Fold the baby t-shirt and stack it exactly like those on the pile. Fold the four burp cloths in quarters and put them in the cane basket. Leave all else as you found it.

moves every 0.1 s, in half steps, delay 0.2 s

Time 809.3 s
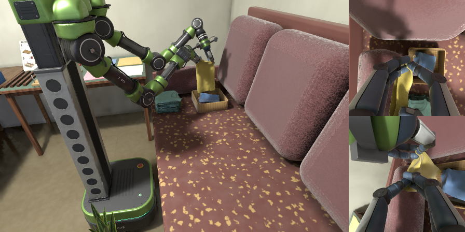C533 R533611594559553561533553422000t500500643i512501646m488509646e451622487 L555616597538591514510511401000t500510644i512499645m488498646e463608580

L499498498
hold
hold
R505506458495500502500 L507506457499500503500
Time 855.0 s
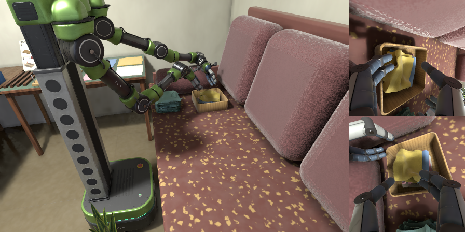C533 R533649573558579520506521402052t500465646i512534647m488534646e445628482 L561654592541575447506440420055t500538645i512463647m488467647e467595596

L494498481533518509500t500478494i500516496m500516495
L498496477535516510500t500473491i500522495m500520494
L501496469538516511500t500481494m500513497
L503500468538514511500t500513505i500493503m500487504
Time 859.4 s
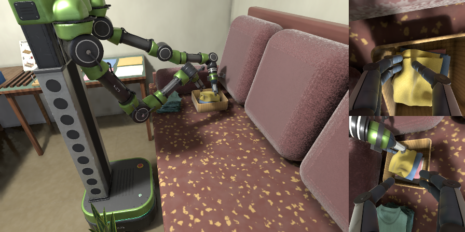C533 R533641554546579541534527410052t500465646i512534647m488534646e446632469 L564672585517599499491501400018t500518646i512483647m488483647e476592579

Lt500495500i500505500m500506500
Lt500494500i500505500m500506500
Lt500494500i500505500m500506500
Lt500494500i500506500m500506500
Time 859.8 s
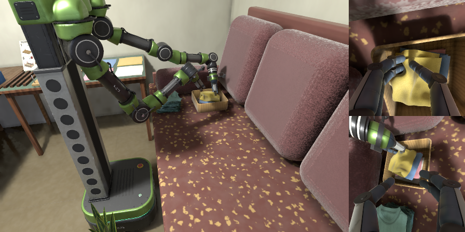C533 R533641554546579541534527410052t500465646i512534647m488534646e446632469 L564672585517599499491501400005t500511646i512490647m488489647e476592579

Lt500494499i500506499m500507499
Lt500493499i500506500m500508499
Lt500493497i500504499m500508497
Lt500482491i500511495m500516493
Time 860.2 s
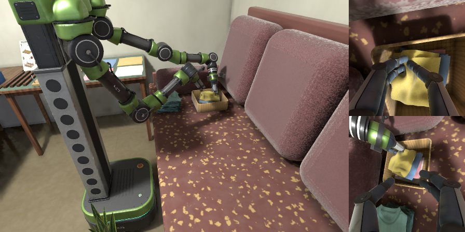C533 R533641554546579541534527410052t500465646i512534647m488534646e446632469 L564672585517599499491501400000t500507647i512496647m488492649e476592579

Lt500473484i500518490m500524487
Lt500471482i500520489m500526486
Li500517490
hold
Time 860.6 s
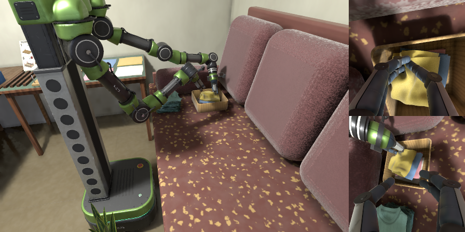C533 R533641554546579541534527410052t500465646i512534647m488534646e446632469 L564672585517599499491501400000t500505646i512501645m488493648e476592579

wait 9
L495486494511500500500
L494476492520500500500
L493468490526498499500
L495464489528498498500
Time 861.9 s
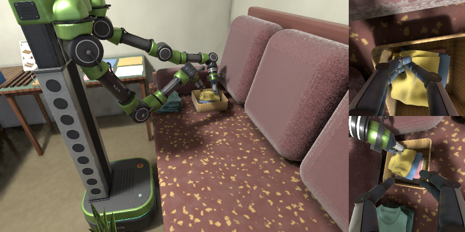C533 R533641554546579541534527410052t500465646i512534647m488534646e446632469 L564671585517599500491502400000t500505646i512502645m488493648e475593578

L497464488529496500500
L498466490528496498500
L497474493520498500500
hold
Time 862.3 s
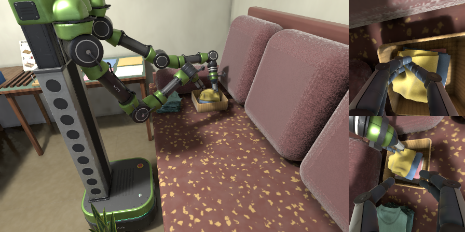C533 R533641554546579541534527410052t500465646i512534647m488534646e446632469 L563666584517597515492516402000t500505646i512502645m488493648e471603573

hold
hold
hold
hold
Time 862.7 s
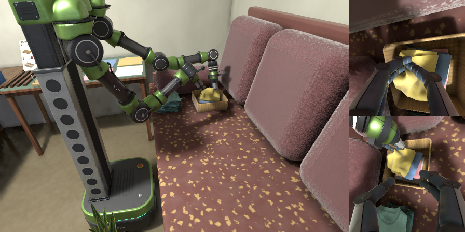C533 R533641554546579541534527410052t500465646i512534647m488534646e446632469 L563663584517596523493525403000t500505646i512502645m488493648e469605570

L499498498
L501500497
hold
hold
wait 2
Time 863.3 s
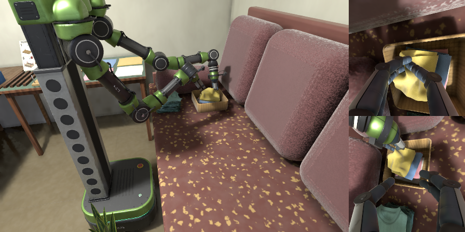C533 R533641554546579541534527410052t500465646i512534647m488534646e446632469 L563664584517596523493525403000t500505646i512502645m488493648e470604570

L497496508517498499500
L498496514530498499500
L497502512529498500500
L495510509
L495516504
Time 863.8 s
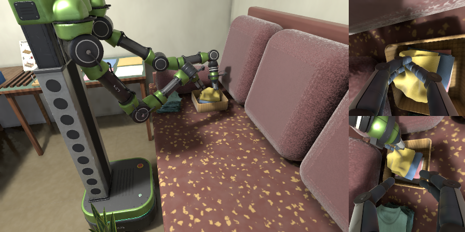C533 R533641554546579541534527410052t500465646i512534647m488534646e446632469 L563663585517593532494534406000t500505646i512502645m488493648e469606568

L495520502
L496522500502500499500
L496520500
L495516494495500498500
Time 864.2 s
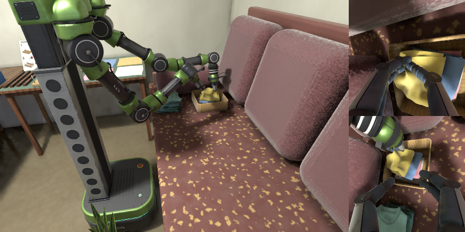C533 R533641554546579541534527410052t500465646i512534647m488534646e446632469 L563666586517592536494538408000t500505646i512502645m488493648e469606567

L497512488487500499500
L498512486482502499500
L499510483480502500500
L498510481480502500500
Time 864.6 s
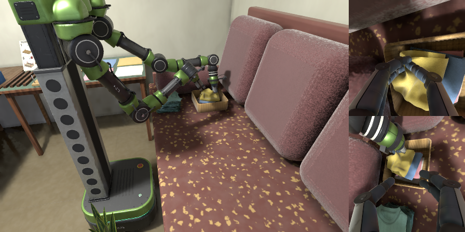C533 R533641554546579541534527410052t500465646i512534647m488534646e446632469 L563669586517592534494536407000t500505646i512502645m488493648e469607568

L496508482480502500500
L497504488485500500500
hold
hold
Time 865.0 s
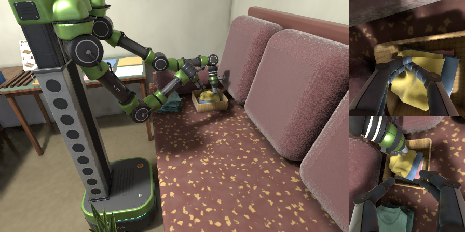C533 R533641554546579541534527410052t500465646i512534647m488534646e446632469 L563671583517596523493524403000t500505646i512502645m488493648e470605570

hold
L497498497
hold
L497496499504500500500
L497490503513500499500
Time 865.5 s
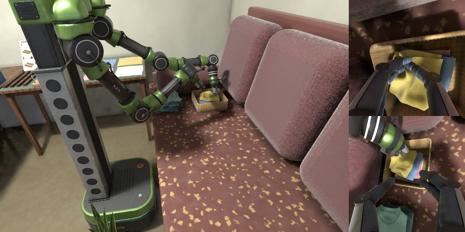C533 R533641554546579541534527410052t500465646i512534647m488534646e446632469 L563672582517596520493522403000t500505646i512502645m488493648e470604570

L497484508520500500500
L498478510523498498500
L498480514520498500500
L497484519
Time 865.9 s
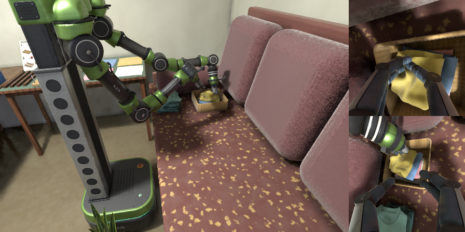C533 R533641554546579541534527410052t500465646i512534647m488534646e446632469 L563670583517594528493530405000t500505646i512502645m488493648e469606568

L497490519
hold
L498496505502500499500
hold
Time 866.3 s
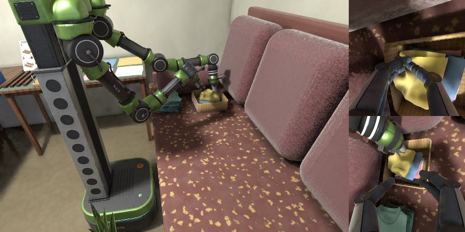C533 R533641554546579541534527410052t500465646i512534647m488534646e446632469 L563668586517593533494534406000t500505646i512502645m488493648e469606568

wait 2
Lt500477485i500512492m500522488
Lt500494494i500496498m500506494
Lt500515499i500479502m500488498
Lt500522500i500474502m500482499
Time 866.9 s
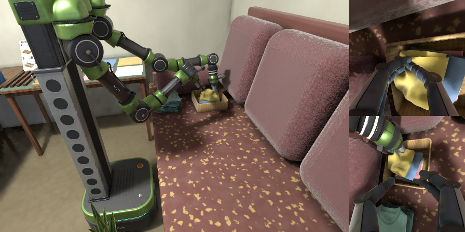C533 R533641554546579541534527410052t500465646i512534647m488534646e446632469 L563668587518593533494535406000t500505646i512501645m488492648e469606568

L497496499t500524501i500479502m500481500
Lt500512501i500488501m500489500
Lm500496500
Lt500499500i500498500
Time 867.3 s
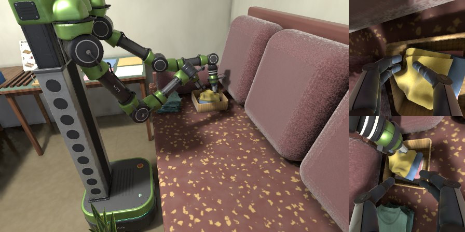C533 R533641554546579541534527410052t500465646i512534647m488534646e446632469 L563668587518593534494535407033t500527645i512477646m488475647e469606568

Lt500499500
hold
hold
L499496498
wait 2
L497496497
hold
L497496497
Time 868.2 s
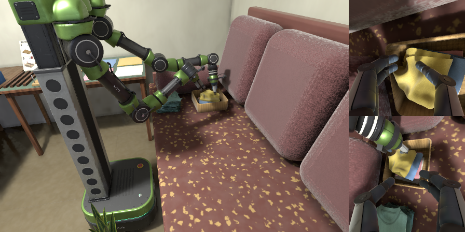C533 R533641554546579541534527410052t500465646i512534647m488534646e446632469 L563668587517593534494535407036t500527645i512474647m488473647e469606568

hold
L499496498
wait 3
L497484499493500499500t500505500i500495500m500496500
L497472497484500498500t500513500i500487500m500488500
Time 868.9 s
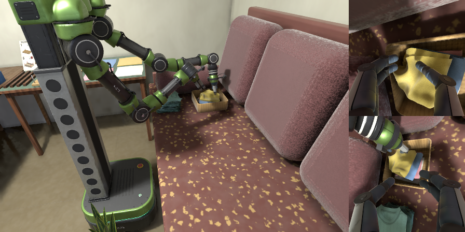C533 R533641554546579541534527410052t500465646i512534647m488534646e446632469 L563667587517593534494535407036t500527645i512474647m488473647e469606568

L495460498479500498500t500514500i500486500m500486500
L496458500475500498500
L494456501468500497500
L495456502459498497500
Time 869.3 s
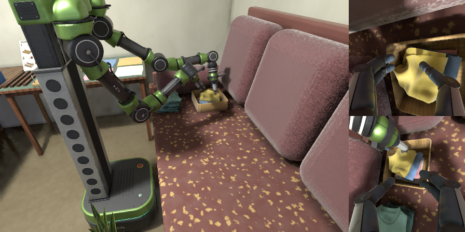C533 R533641554546579541534527410052t500465646i512534647m488534646e446632469 L563664586518595526494528404060t500539645i512462647m488462647e468606571

L491454504454498496500
L489454505453498497500
L489454505450500496500
L491456504453500497500
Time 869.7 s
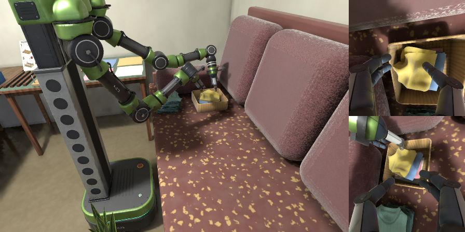C533 R533641554546579541534527410052t500465646i512534647m488534646e446632469 L562657586520598505495506400065t500542645i512459647m488459647e468604577

L493468503466500498500
hold
R499498498
L498496496497500499500
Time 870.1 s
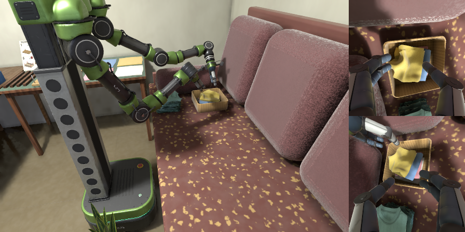C533 R533641554546579541534527410052t500465646i512534647m488534646e446632469 L561651587521596484495484401065t500542645i512459647m488459647e469601582

hold
hold
hold
R495502489504496494500 L487510482507502506500t500492500i500508500m500508500
